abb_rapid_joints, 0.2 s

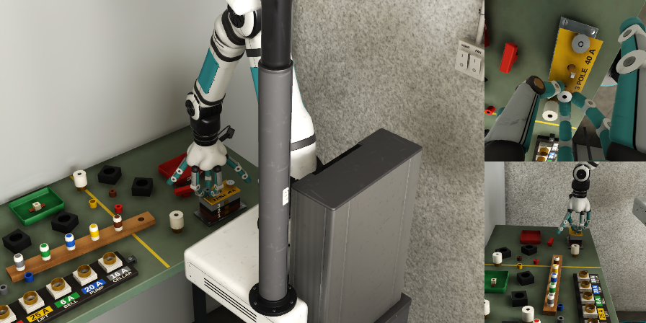R joints 13 15 135 0 30 -149, 420 -84 91, 1 0 -100, -71 70 -1, 17, tips 0 -16 146, 100 -33 139, 10 13 145, -10 14 146, -97 -32 142. Torso joints 724. Base. Camera -748 928 1250, 59 -57 -57, -70 -71 -1
MoveAbsJ [13.2,14.9,134.6,0.0,30.1,-148.9], vmax, fine, tool0;
g_MoveTo 16.6;
Set_thumb [0.0,-15.8,146.2];
Set_index [100.2,-32.7,139.2];
Set_middle [9.6,13.0,145.5];
Set_ring [-9.8,13.7,145.9];
Set_little [-97.4,-31.6,141.6];
Set_torso [723.8];
Set_base [0.0,0.0,0.0];

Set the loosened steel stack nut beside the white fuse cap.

MoveAbsJ [11.9,12.7,134.9,0.2,32.3,-148.2], vmax, fine, tool0;
g_MoveTo 1.7;
Set_thumb [0.0,-3.2,138.9];
Set_index [93.5,-30.7,143.0];
Set_middle [4.0,5.0,140.1];
Set_ring [-3.7,4.4,140.0];
Set_little [-100.3,-32.6,139.8];
